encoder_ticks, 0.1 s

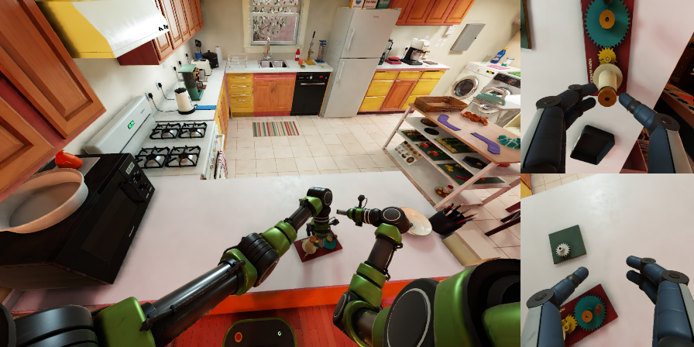R joints 42 7 102 53 -98 61, 547 -449 1070, 56 -11 -82, -21 -98 -2, 54, tips 0 -36 146, 12 35 147, -12 35 147. L joints -49 47 42 34 -109 62, 447 -262 1039, 1 0 -100, -99 -13 -1, 31, tips 0 25 145, 12 -23 146, -12 -23 147. Torso joints 800. Base. Camera 130 6 1808, 69 -5 -72, -6 -100 1
2526,2132,3206,2655,931,2744,54,0,-36,146,12,35,147,-12,35,147,1493,2577,2525,2430,806,2749,31,0,25,145,12,-23,146,-12,-23,147,800,0,0,2048

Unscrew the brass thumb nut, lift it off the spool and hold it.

2525,2131,3207,2655,931,2744,55,0,-36,146,12,35,147,-12,35,147,1484,2620,2447,2379,765,2624,32,0,25,145,12,-23,147,-12,-23,147,800,0,0,2048
